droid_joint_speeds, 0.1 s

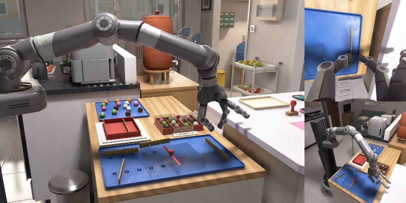R joints 20 68 -31 49 19 70 -52, 744 -410 113, 20 -5 -98, 95 -25 21, 16, tips 0 -21 176, 30 125 157, 0 18 178, -30 125 157. Torso joints 808. Base. Camera -8 -1214 535, 47 83 -29, 87 -50 -1

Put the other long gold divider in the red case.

[0.00, 0.00, 0.00, 0.01, 0.00, 0.00, 0.00, 0.92, 0.000, 0.000, 0.000, 0.000, -0.010, 0.010, 0.000, 0.000, 0.000, 0.000, -0.010, 0.010, 0.000, 0.000, 0.000, 0.00]
